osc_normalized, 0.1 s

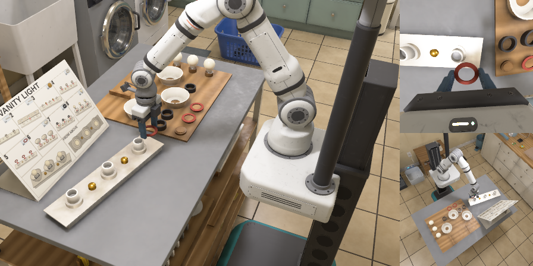R 515 151 116, -1 0 -100, -8 -100 0, 57. Base. Camera -62 1081 1015, 29 -71 -64, -92 -40 2

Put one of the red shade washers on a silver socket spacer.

[0.042, 0.144, 0.000, 0.002, -0.001, -0.020, 0.17, 0.000, 0.000, 0.000]
